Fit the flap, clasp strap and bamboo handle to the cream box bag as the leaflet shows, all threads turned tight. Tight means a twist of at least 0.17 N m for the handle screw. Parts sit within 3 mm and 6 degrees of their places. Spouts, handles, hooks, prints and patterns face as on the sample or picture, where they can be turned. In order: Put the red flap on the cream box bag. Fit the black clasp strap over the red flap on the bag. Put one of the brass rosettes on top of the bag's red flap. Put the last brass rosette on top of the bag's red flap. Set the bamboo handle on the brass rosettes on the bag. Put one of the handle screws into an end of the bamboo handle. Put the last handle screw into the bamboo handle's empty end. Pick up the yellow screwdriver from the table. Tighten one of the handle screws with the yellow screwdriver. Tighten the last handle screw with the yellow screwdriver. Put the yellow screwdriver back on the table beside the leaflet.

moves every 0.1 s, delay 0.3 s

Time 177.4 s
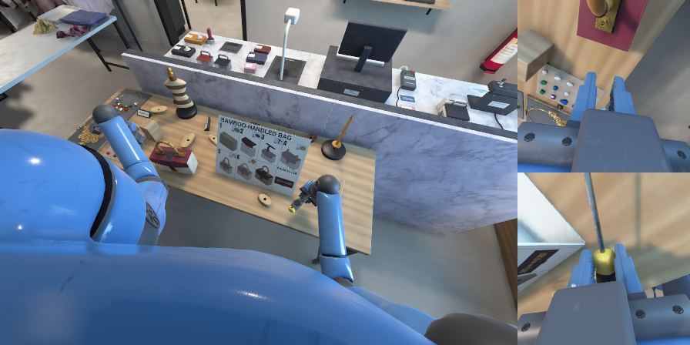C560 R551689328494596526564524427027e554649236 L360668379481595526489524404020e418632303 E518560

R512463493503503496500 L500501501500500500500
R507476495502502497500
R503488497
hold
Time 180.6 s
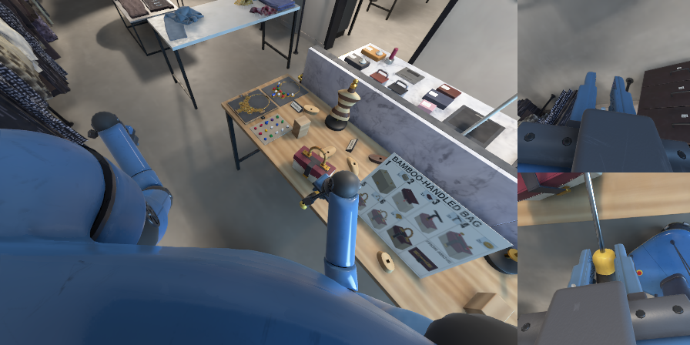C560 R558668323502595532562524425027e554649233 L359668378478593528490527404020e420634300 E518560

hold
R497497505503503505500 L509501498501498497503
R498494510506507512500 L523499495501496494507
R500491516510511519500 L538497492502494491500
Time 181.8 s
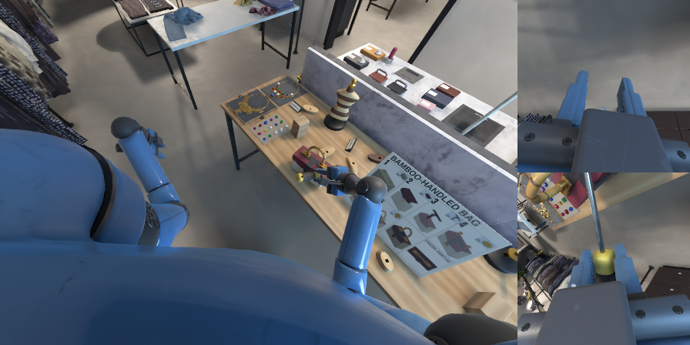C560 R555658340457564563496569427027e556650232 L400666369505595531522529407044e434643288 E518560

R500498501 L560495486498491483500
R499499500500500500500 L558494486497492483500
L558492486497491482500
L559491485496491482500
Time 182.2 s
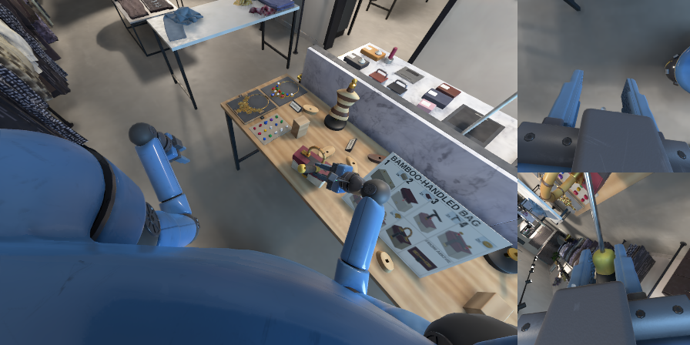C560 R554656343452556567484570430027e556649233 L429664363525591532544518412049e441647280 E518560

L558489485496492483500
L558488484495492483500
L558487484495492482500
L558486484494492482500
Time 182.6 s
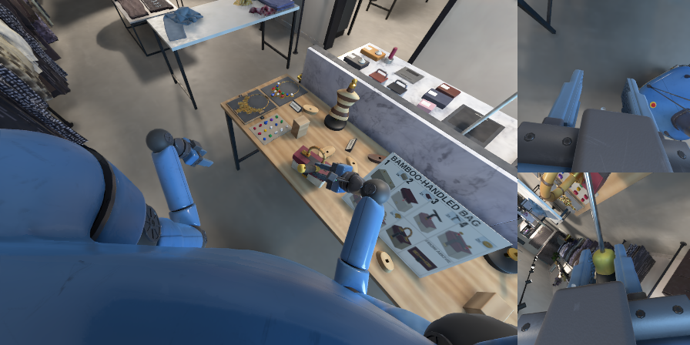C560 R554656343452556567484570430027e556649233 L451661357541586531556503417049e447649271 E518560

L557485483493493483500
L557485483493493483500
L557485484493493483500
L557485484493494483500
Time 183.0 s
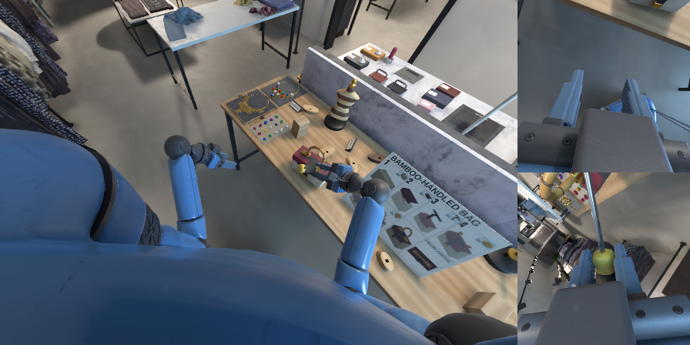C560 R554656343452556567484570430027e556649233 L476655350558576530564480426049e450650263 E518560

L557485484492494483500
L557486485492495484500
L556487486492495484500
L553488487492495485500
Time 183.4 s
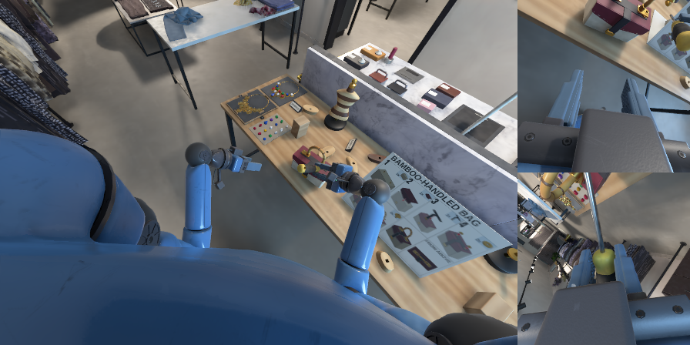C560 R554656343452556567484570430027e556649233 L501649342572563528563457436049e451650256 E518560

L547490488492496486500
L536493491494498490500
L524495494496499493500
L512497498
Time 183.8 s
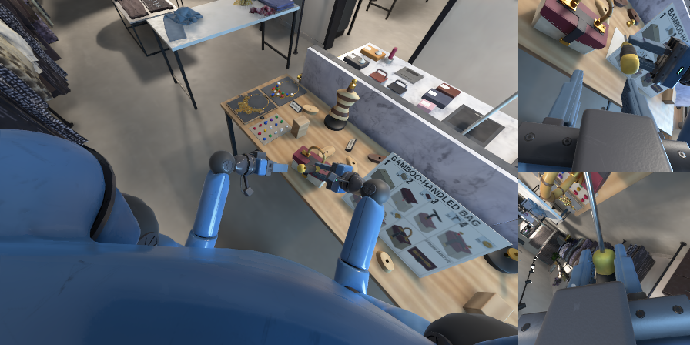C560 R554656343452556567484570430027e556649233 L524644336582550527556437447049e449650254 E518560

hold
L500499500
hold
L502501500
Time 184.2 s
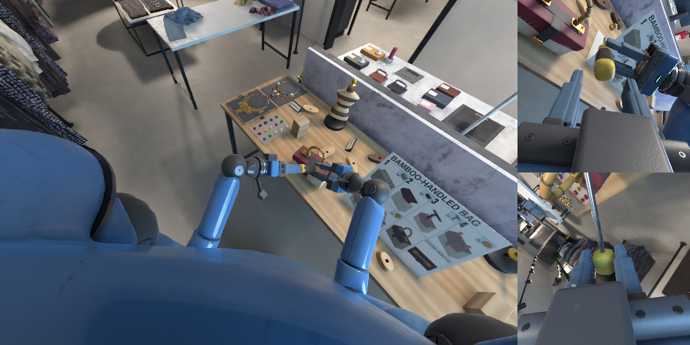C560 R554656343452556567484570430027e556649233 L530642335585546526553432449049e449650255 E518560

L509505503
L518509506499500500500
L524512507
L526514508
L526514508
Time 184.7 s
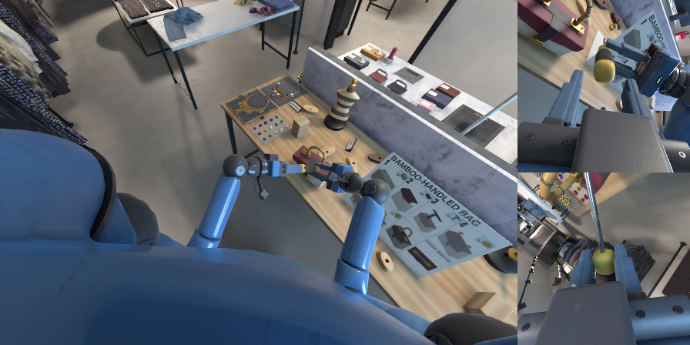C560 R554656343452556567484570430027e556649233 L533644336585546526553432450049e450650257 E518560

L525513507
L522512506
L517509504
L509505502
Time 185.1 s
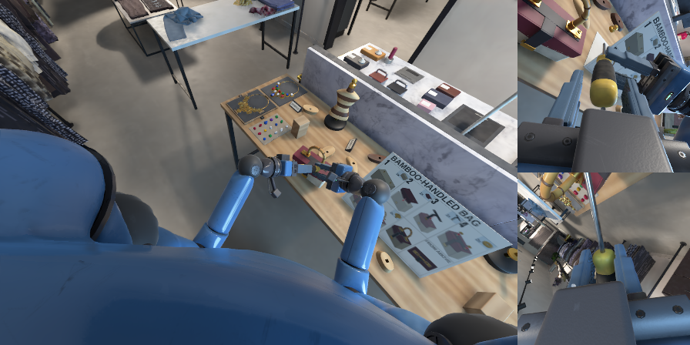C560 R554657343452556567484570430027e556649233 L545650339585546525553431450049e453650262 E518560

hold
hold
L499499500500500501460
L499499500500500501460
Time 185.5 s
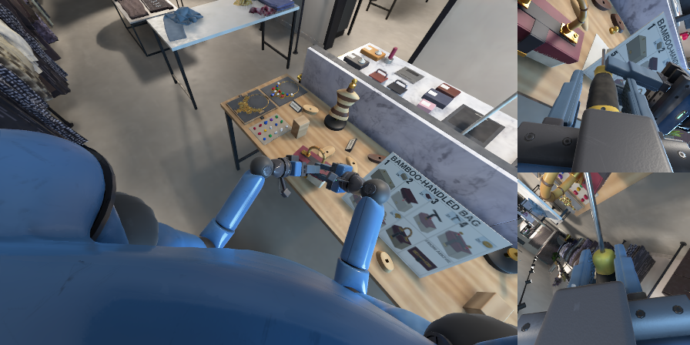C560 R554657343452556567484570430027e556649233 L551654341585546525553431450049e455650265 E518560

L500499500500500500460
hold
L500500500500500500460
L500500500500500500469
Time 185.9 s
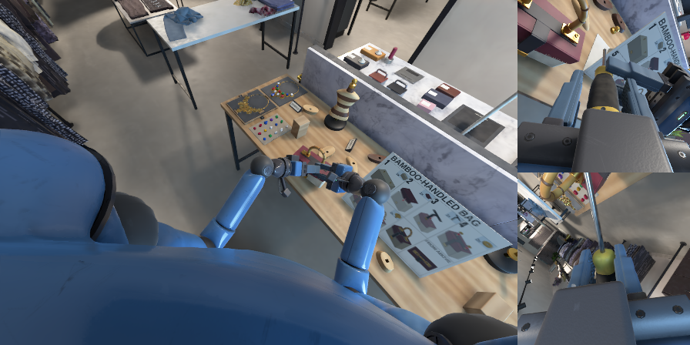C560 R554656343452556567484570430027e556649233 L551653341585547525553432450045e455650265 E518560

hold
L500500499501501500500
hold
hold
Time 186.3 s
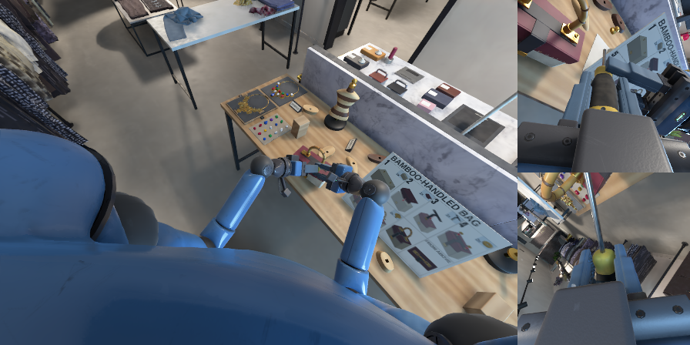C560 R554657343452555568483570431027e556650232 L551653341585547525553431451030e455650265 E518560

hold
hold
hold
hold
R500499500499500500519
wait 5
R502498496
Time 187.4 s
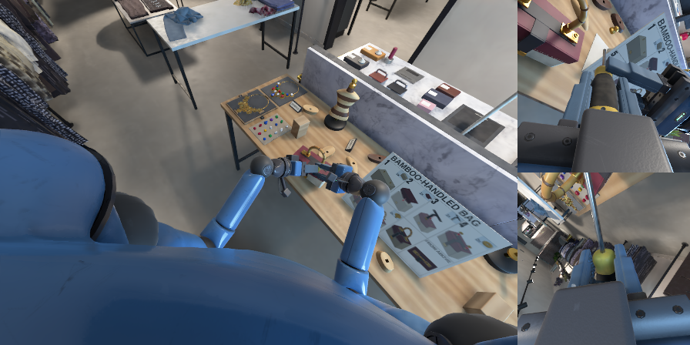C560 R555656343452555568483570431038e556650232 L551654341585547525553431450030e455650265 E518560

R505494491
R509489486
R512486482
R512486483
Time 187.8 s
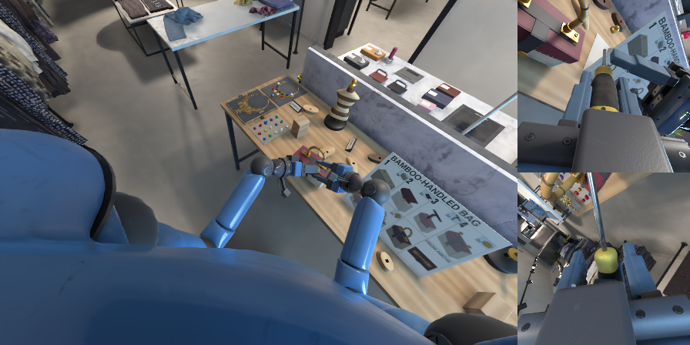C560 R555656342452556567483570430046e556650232 L551654341585547525553432450030e455649265 E518560

R510489487
R505493492
R502497497
hold
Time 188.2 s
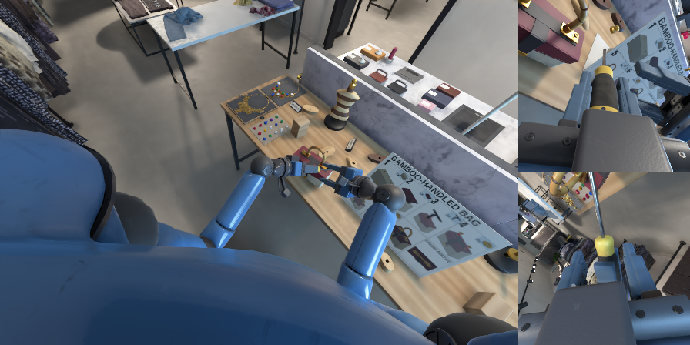C560 R560650335452556568483570430046e556650230 L551653341585547525553432450030e455650265 E518560

R500500500 L499499500
hold
R501502501502497497508 L497497502499500503500
R504506503505492492500 L493492508497500508500
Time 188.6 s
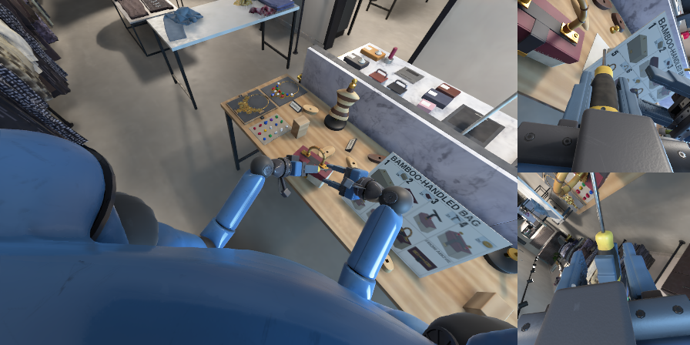C560 R561649334452556567483570430046e556650230 L551654341585547525553432450030e455649265 E518560

R508512507509486485524 L488487516495499514500
R511519511513480477500 L482482525493499520500
R514523513515475473537 L478482534492499524500
R515524513517472471500 L474485541493498525500
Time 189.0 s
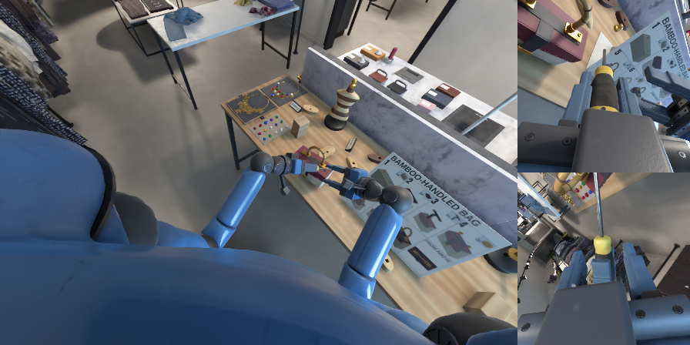C560 R562651335451557566495574433046e557650232 L549651344580555524558435452030e460649271 E518560

R515525513518470470514 L476489546493498525500
R515525513518469470500 L484493549494498524500
R515523513518470472500 L496495547494498523500
R514522512517471474500 L511496541494498521500
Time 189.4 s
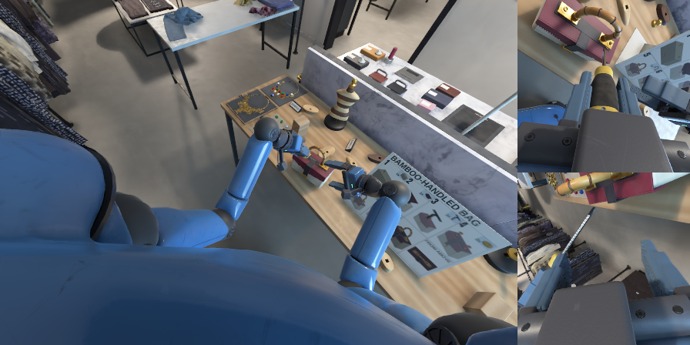C560 R568661340450561561549578461094e561649238 L538645359556581518579454459030e472640295 E518560

R514521511516472476500 L522497533494498519500
R513521511516472477500 L527498522494499518500
R513520510516472478500 L528498514494499516500
R513520510516472479500 L524498508496499513500
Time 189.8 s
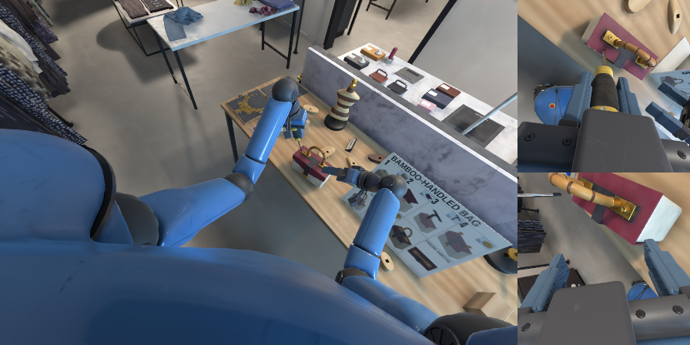C560 R575673346450567555585550517094e565647246 L541643380522597508592482466030e488621314 E518560

R512519510515473479500 L518499504497500509500
R509515508512478483500 L510500501498500505500
R505510506509484489500
R503505503505491494500
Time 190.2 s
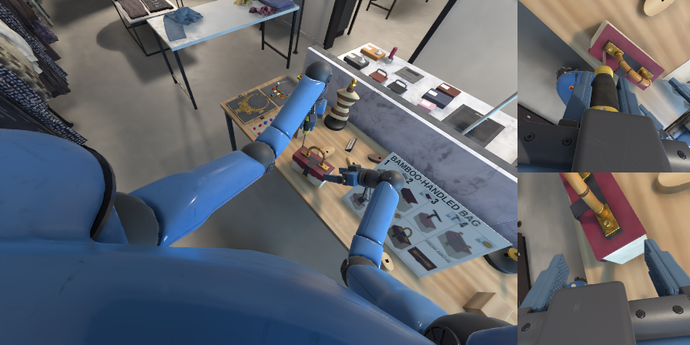C560 R580681351449570550581518556094e570644253 L550643384503600502595498468030e501601322 E518560

hold
hold
hold
hold
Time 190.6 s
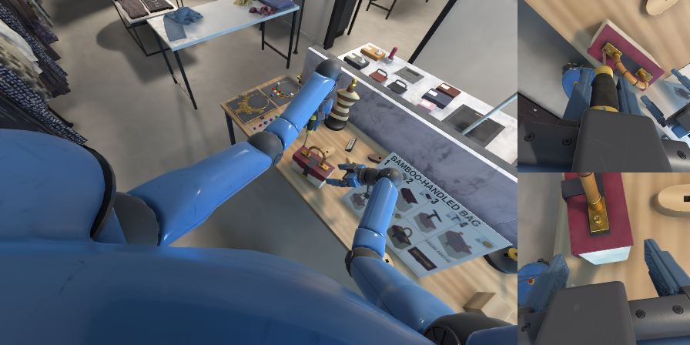C560 R583685353449572548569500573094e572642256 L551643384500600501595500468030e502599323 E518560

hold
R495506504500501500500 L500500499500483500500
R491511507 L501500498500465500500
R490513509 L501501498500457500500
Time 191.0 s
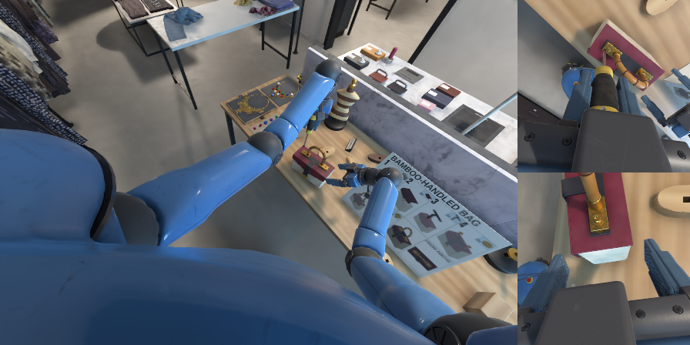C560 R583685353450572548569500572094e572642256 L551643384500600501595500468030e502599323 E518560

R490514510 L501501498500454500500
R491513508 L502501498500452500500
R493510506500501500484 L502501498500452500500
R495505504 L501501498500452500500
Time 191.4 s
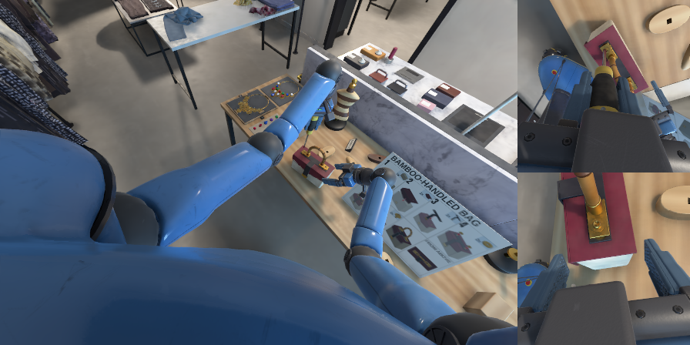C560 R579691357450572548570500572094e571642258 L552644384500600500596500528030e502599322 E518560

L501501498500452499500
R500500500 L501501497501452499500
L501501498500452500500
L502502498500452500500
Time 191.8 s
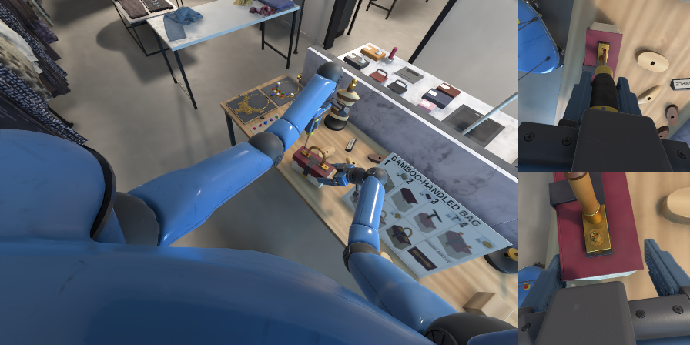C560 R576693359450572548570501571094e570642259 L552644383500600500561500580030e502599322 E518560

L502501499500453500500
L501501498500458500500
L501500499500466500500
L500500499500481500500
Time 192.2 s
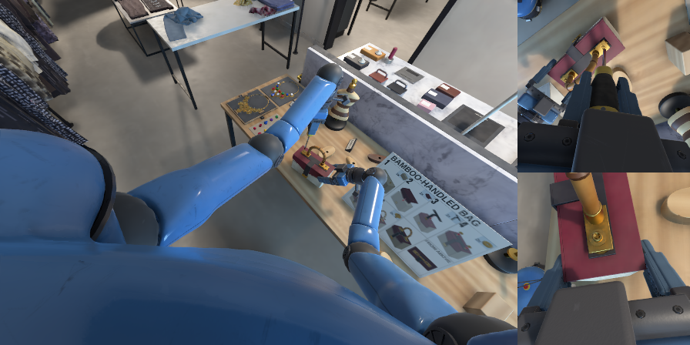C560 R577694359450572548570500571083e570641259 L553645382500600500493500600030e503600322 E518560

L500499499500493500500
hold
L500499500
hold
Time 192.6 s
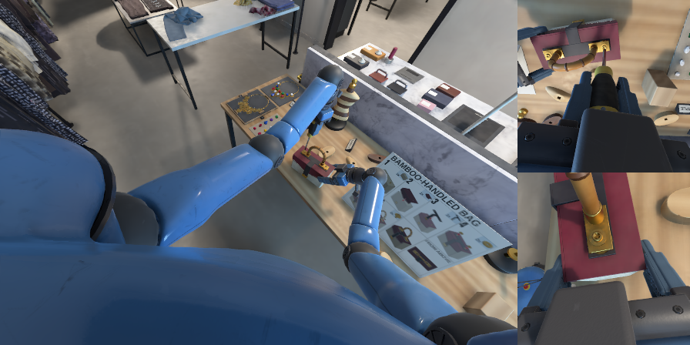C560 R577694359450572548570500571083e570641259 L554646382500600500453500588030e503600321 E518560

L500501500
L500503499
L500504499
L500504499
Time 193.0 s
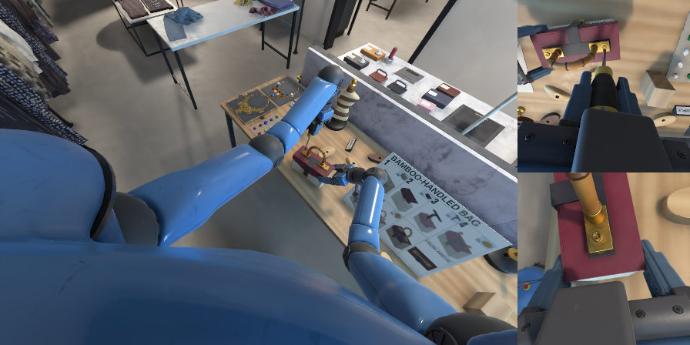C560 R577694359450572548570500571083e570641259 L554646382500600500453500588030e503600321 E518560

L499504500
L499504500
hold
hold
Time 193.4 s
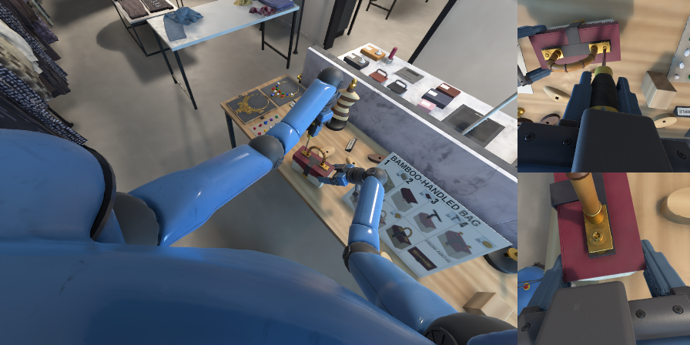C560 R577694359450572548570500571083e570641259 L554648382500600500453500588030e503600321 E518560

L500504500500523500500
L499504501500546500500
L500504501500554500500
L500504501500555500500
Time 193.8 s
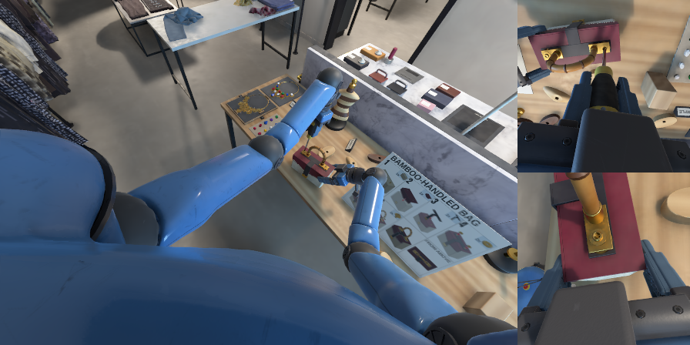C560 R577694359450572549570500571083e570641260 L554648382500600500465500594030e503600321 E518560

L500504501500555500500
L499504501500555499500
L499504501500556499500
L501504501500556500500
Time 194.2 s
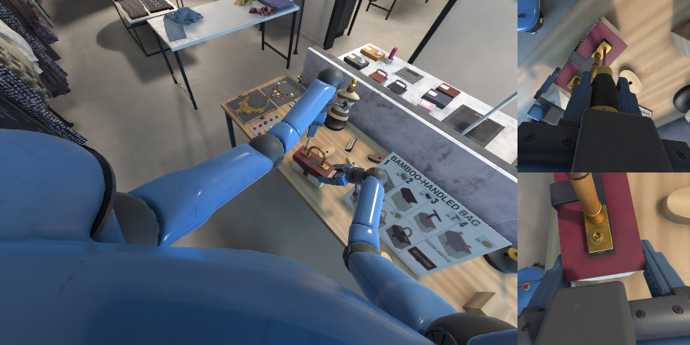C560 R577694359450572549570500571083e571641260 L554648382499600500544500590030e503600322 E518560

L501503501500555500500
L502503500500555500500
L500503500500555499500
L500503500500555499500
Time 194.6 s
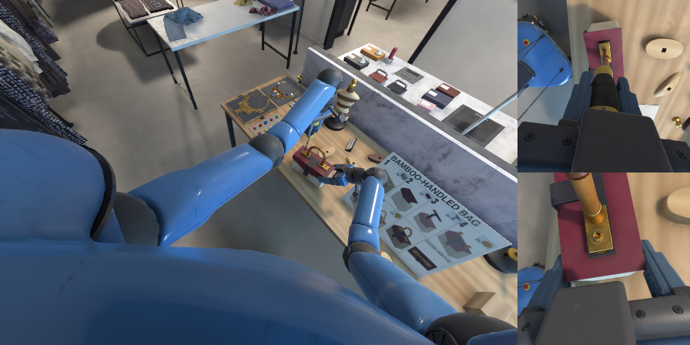C560 R577694359450572549570500571083e571641260 L554648383499600500596501528030e503599322 E518560

L500502499500555499500
L501502499500555500500
L501502499500555500500
L501502500499555500500
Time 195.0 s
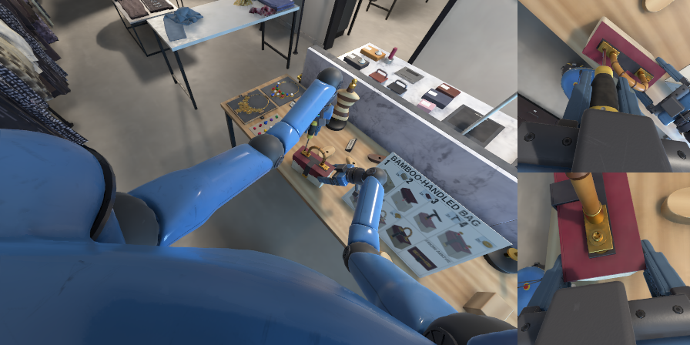C560 R577694359450572549570500571083e570641260 L554648382500600501585500448030e503600321 E518560

L501502500499555500500
L501502500499555500500
L499502498500555499500
L499502498500555499500
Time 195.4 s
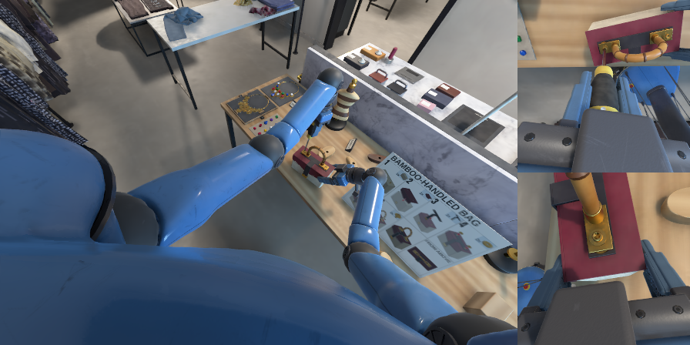C560 R577694359450572549570500571083e570641260 L554648383499600500510500400030e503599322 E518560

L500502498500555500500
L501502499499556501500
L500502500499555500500
L500502500499555500500
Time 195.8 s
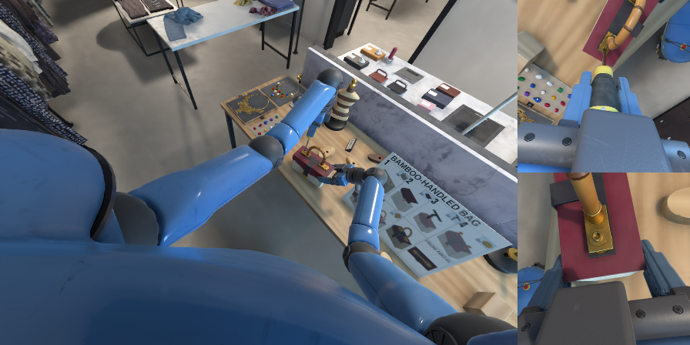C560 R577694359450572549570500571083e571641260 L554648382500600501441501419030e503601321 E518560

L499502498500555500500
L499502499500551500500
L499502499500532500500
L500502500499512500500
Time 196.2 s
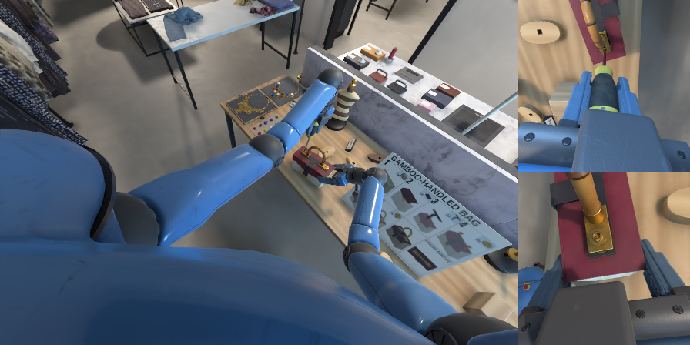C560 R577694359450572549570500571083e570641259 L554648382500600501401500489030e503600321 E518560

hold
hold
L500498500
L500495500500496500500
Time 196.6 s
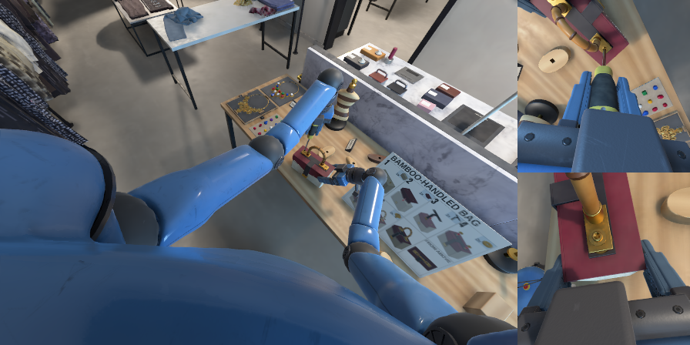C560 R577694359450572549570500571083e570641260 L554648382500600500402500517030e503600321 E518560

L500494500500476500500
L500496500500455500500
L500498500500446500500
L500499500500444500500
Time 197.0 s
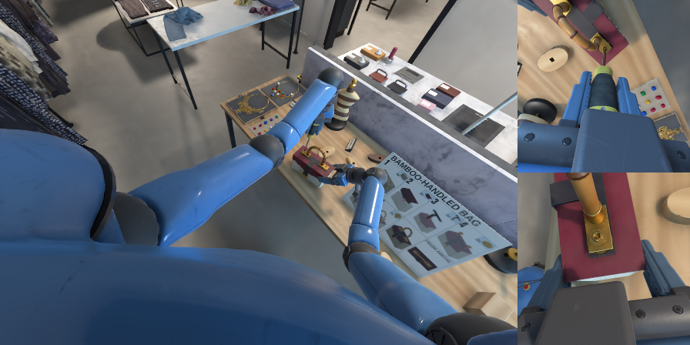C560 R577693359450572548570500571083e570641259 L554647382500600500400500493030e503600321 E518560

L499500501500444500500
L499500499501444500500
L500499499501444500500
L500499500500443500500
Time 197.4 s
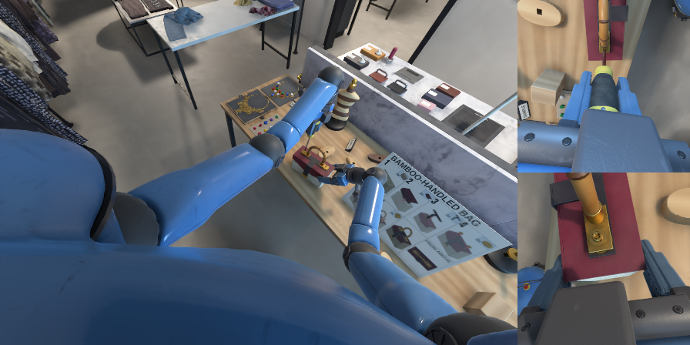C560 R577693359450572548570500571083e570641259 L554647382500600500431500427030e503599322 E518560

L500499500500443500500
L500499500500444500500
L500499500500444500500
L498499500500443499500
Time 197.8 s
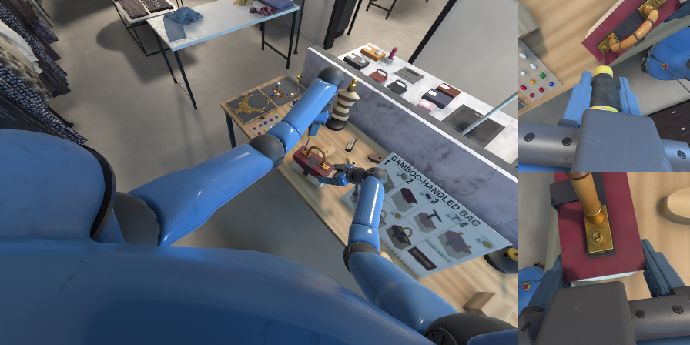C560 R577693359450572549570500571083e570641259 L554647382500600500510500401030e503600321 E518560

L498500500500443499500
L500500500500444500500
L500499499500444500500
L500499499500443500500
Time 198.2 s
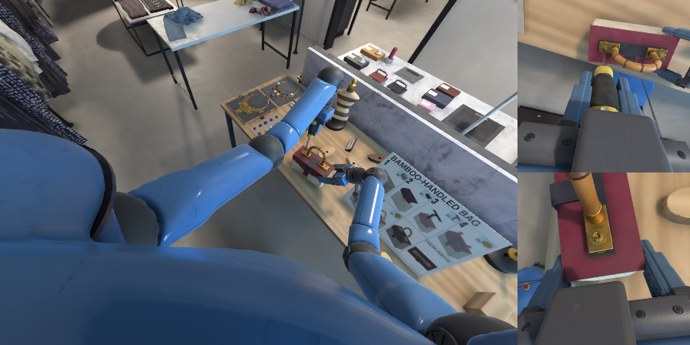C560 R577693359450572549570500571083e570641259 L553647382500600500587500451030e503600321 E518560

L500499499500443500500
L500498500500444500500
L500499500500444500500
L500500500500443500500
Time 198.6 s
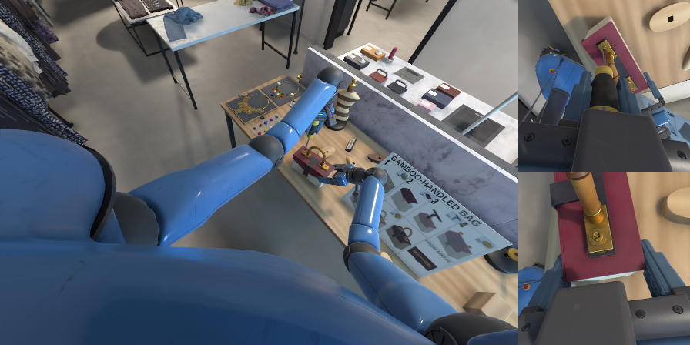C560 R577694359450572548570500571083e570641259 L554647382500600500597500524030e503600321 E518560

L500500500500443500500
L500500499501448500500
L500503499501467500500
L500507499
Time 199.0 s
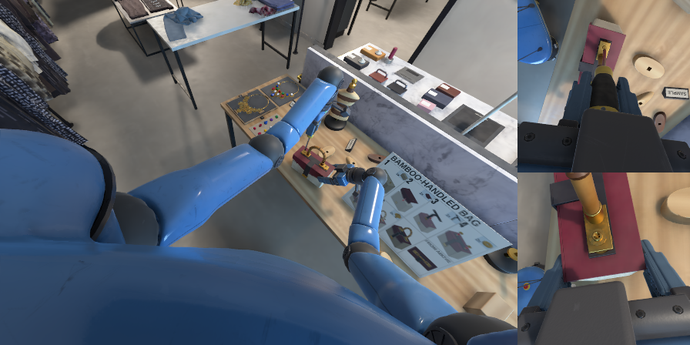C560 R577693359450572549570500571083e570641259 L554647382500600500545500589030e503600321 E518560

hold
L499503500500500499500
hold
hold
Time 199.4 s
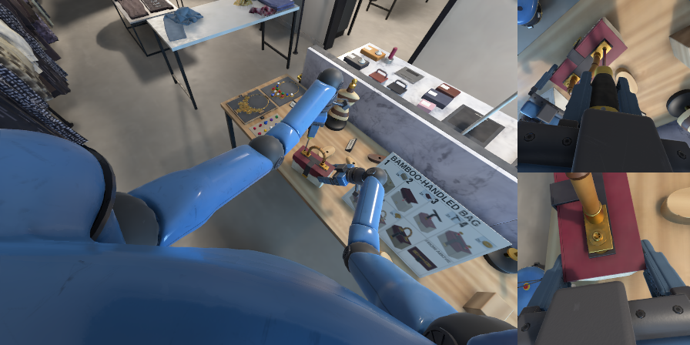C560 R577694359450572549570500571083e571641260 L554648382499600500518500598030e503600321 E518560

L500503500500522500500
L500503500500544500500
L500503500500552500500
L500503500500553500500
